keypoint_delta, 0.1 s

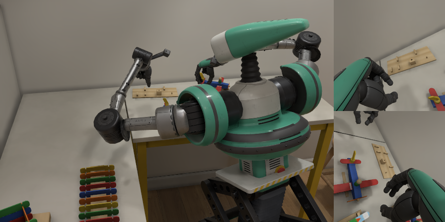R 173 681 1460, -2 99 11, -77 -9 63, 24, tips 15 27 124, 24 66 125, 6 66 125, -10 40 66, -21 39 59. L -79 674 1438, 14 98 16, 29 11 -95, 6, tips 15 -31 124, 15 -62 125, 6 -43 74, -10 -40 66, -21 -39 60. Base. Camera 828, 0 50 87, 100 -1 0

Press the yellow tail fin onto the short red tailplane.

R500501500503500498496499504t500500500i500500500m500501500r500500500l500500500 L501499499501501496498500505t500500500i500500500m500500500r500500500l500500500 B500500500
